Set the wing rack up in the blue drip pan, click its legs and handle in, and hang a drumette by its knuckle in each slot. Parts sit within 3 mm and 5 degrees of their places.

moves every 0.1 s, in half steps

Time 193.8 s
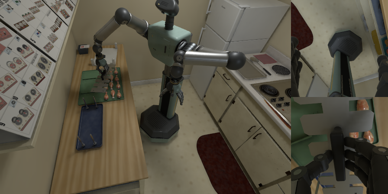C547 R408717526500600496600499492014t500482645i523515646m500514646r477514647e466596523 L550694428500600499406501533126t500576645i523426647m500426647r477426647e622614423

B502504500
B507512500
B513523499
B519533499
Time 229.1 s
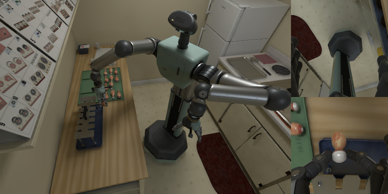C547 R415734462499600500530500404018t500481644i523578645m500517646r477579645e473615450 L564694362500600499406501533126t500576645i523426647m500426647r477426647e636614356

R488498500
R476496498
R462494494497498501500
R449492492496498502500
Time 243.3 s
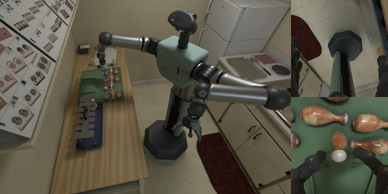C547 R402750557499600501535501406046t500467645i523602629m500531647r477603629e435630509 L564694362500600499406501533126t500576645i523426647m500426647r477426647e636614356

Rt500501500m500498500
Rt500505500m500495500
Rt500508500m500491500
Rt500511500m500489500
Rm500493500
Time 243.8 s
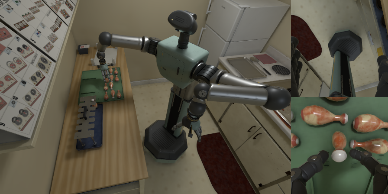C547 R402750557499600501535501406032t500474645i523602629m500523647r477603629e435630509 L564694362500600499406501533126t500576645i523426647m500426647r477426647e636614356

R503498499t500504499i500499501m500494498r500499501
Rt500501500i500501500m500499500r500501500
Rt500503500m500497500
Rt500501500m500499500
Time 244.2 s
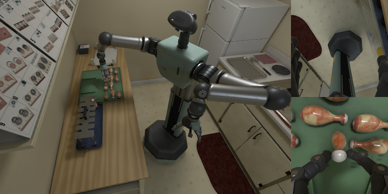C547 R402750556499600501535501406023t500478645i523603629m500519646r477604628e435630509 L564694362500600499406501533126t500576645i523426647m500426647r477426647e636614356

Rt500504499i500498502m500494498r500498502
Rt500507498i500496504m500489496r500495504
Rt500508498i500493506m500488496r500492506
Rt500508497i500492506r500493506
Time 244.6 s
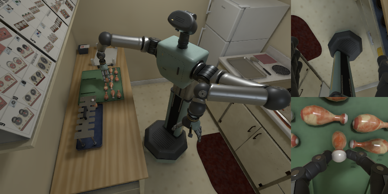C547 R402750556499600501535501406019t500480644i523598633m500516646r477597634e435630509 L564694362500600499406501533126t500576645i523426647m500426647r477426647e636614356

Ri500493505r500494505
R502494501i500494504r500493504
R502480501i500493504m500489496r500494504
R502462501t500507498i500493504r500496503
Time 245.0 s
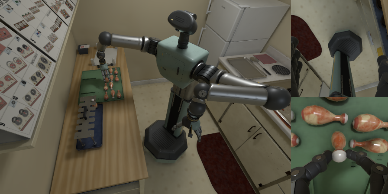C547 R402749557499600501535501406018t500481644i523590639m500517646r477589639e436629508 L564694362500600499406501533126t500576645i523426647m500426647r477426647e636614356

R503438499i500493504r500493504
R502422492i500493504r500495503
R495438456500502500500i500494503r500499501
R489468418500506500500r500499501
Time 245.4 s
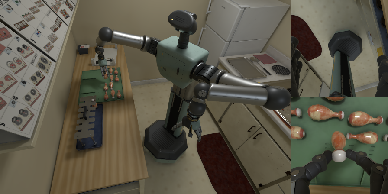C547 R401735553498600501534501406018t500480644i523581644m500516646r477585642e439620504 L564694362500600499406501533126t500576645i523426647m500426647r477426647e636614356

R485486397500508500500i500497501r500499500
R486492393500508500500i500497501r500502499
R485494397500508500500r500502499
R485492397497508501500r500499500
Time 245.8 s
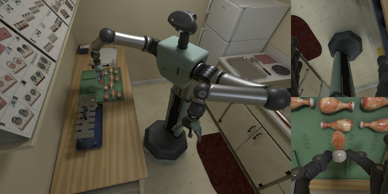C547 R397733530498600501529501404018t500480644i523578645m500516646r477587641e444615490 L564694362500600499406501533126t500576645i523426647m500426647r477426647e636614356

R485492397497508501500r500501499
R486494395499508502500
R485494394499508502500r500499500
R482492395499508502500
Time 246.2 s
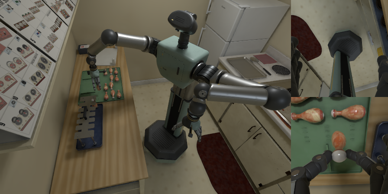C547 R394732506497600499522500403018t500480644i523577645m500516646r477586641e449613480 L564694362500600499406501533126t500576645i523426647m500426647r477426647e636614356

R483492400499508502500r500496502e522520446
R485494406499506502500r500496502e522532441
R491498428500504500500e516530456
R494496458500504500500e508522474
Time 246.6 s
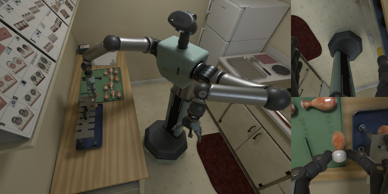C547 R390731486496600500518501402018t500480644i523577645m500516646r477581644e454617469 L564694362500600499406501533126t500576645i523426647m500426647r477426647e636614356

R497496482r500497501e502514488
R499498497497500501500
hold
hold
